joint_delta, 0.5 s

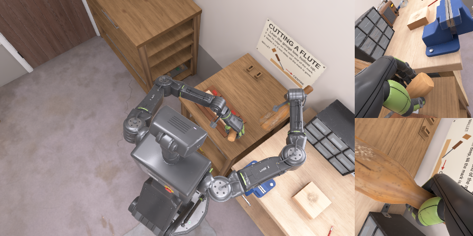R joints 97 35 -98 62 78 -64 -33, 672 -321 1063, 16 -61 -78, 63 67 -39, 0, tips 15 45 121, 21 49 125, 4 44 122, -12 47 122, -28 49 109. L joints 72 16 -82 101 77 -53 4, 384 -130 988, -8 -12 -99, -17 98 -11, 32, tips 16 -22 124, 22 -70 125, 4 -68 125, -12 -64 122, -27 -65 109. Torso joints 479. Base. Camera -173 -203 2278, 33 26 -91, 59 -81 -2

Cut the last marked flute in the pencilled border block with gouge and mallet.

R507507570445690315318500t509534479i495463474m501492495r500500500l500500500 L495540525556372486792485t502464487i499523493m501511496r501506498l500499500 B500500500
